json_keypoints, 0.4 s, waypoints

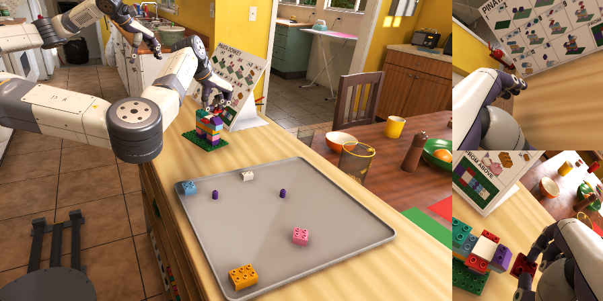R 634 -338 147, 0 0 -100, 99 -15 0, 7, tips 18 31 106, 18 63 108, 6 43 68, -10 41 60, -21 40 55. L 624 32 248, 0 0 -100, -100 0 0, 96, tips 15 12 123, 21 -106 124, 4 -106 125, -13 -107 122, -28 -104 102. Camera 29 -944 495, 64 59 -50, 69 -72 4
{"right": {"points": [633.5, -337.6, 267.0, 620.3, -336.0, 146.9, 647.2, -340.0, 147.0], "thumb": [17.6, 30.8, 106.3], "index": [17.8, 62.7, 107.5], "middle": [6.5, 43.3, 68.1], "ring": [-9.7, 40.8, 60.3], "little": [-21.2, 39.9, 54.9]}, "left": {"points": [624.3, 31.7, 367.8, 566.3, 31.7, 247.8, 682.3, 31.9, 247.8], "thumb": [15.1, 12.0, 123.1], "index": [21.1, -105.7, 124.2], "middle": [4.0, -106.2, 125.3], "ring": [-12.5, -106.9, 121.6], "little": [-28.1, -104.4, 102.2]}}

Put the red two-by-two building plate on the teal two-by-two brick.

{"right": {"points": [659.0, -251.0, 257.8, 647.3, -249.5, 137.8, 670.6, -251.5, 137.8], "thumb": [17.6, 33.3, 105.2], "index": [18.1, 61.0, 106.7], "middle": [6.5, 43.3, 68.6], "ring": [-9.9, 40.1, 60.5], "little": [-21.0, 38.9, 54.4]}, "left": {"points": [624.4, 32.0, 367.8, 566.3, 31.9, 247.8, 682.3, 32.0, 247.7]}}
